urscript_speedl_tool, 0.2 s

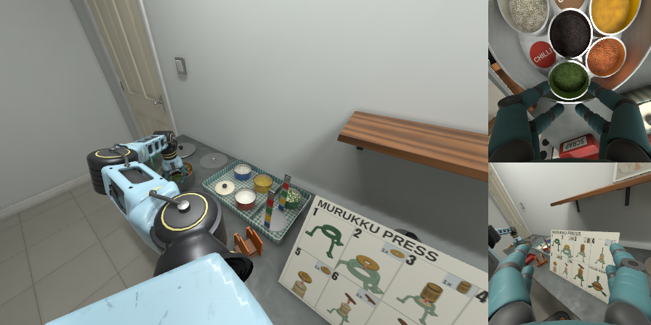R 362 254 -146, -6 15 99, 97 26 2, 112, tips 19 -66 131, 19 66 131, -19 66 131, -19 -66 131. L -319 535 581, 3 100 -5, 89 0 46, 48, tips 18 31 131, 19 -33 131, -19 -16 128, -19 16 128. Base. Head 66 36. Camera 1402, 0 59 81, 100 0 0

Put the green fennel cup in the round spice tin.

speedl(in_tool([0.000, 0.000, 0.000, 0.00, 0.00, 0.00]), a=5) # right
rq_move(0) # right
set_thumb([0.000, 0.000, 0.000]) # right
set_index([0.000, 0.000, 0.000]) # right
set_middle([0.000, 0.000, 0.000]) # right
set_ring([0.000, 0.000, 0.000]) # right
speedl(in_tool([0.003, 0.001, 0.053, 0.00, 0.00, 0.00]), a=5) # left
rq_move(179) # left
set_thumb([0.000, 0.016, 0.005]) # left
set_index([0.000, -0.030, 0.005]) # left
set_middle([0.000, -0.012, 0.000]) # left
set_ring([0.000, 0.006, 0.000]) # left
set_base([0.000, 0.000, 0.00])
set_head([0.00, 0.00])
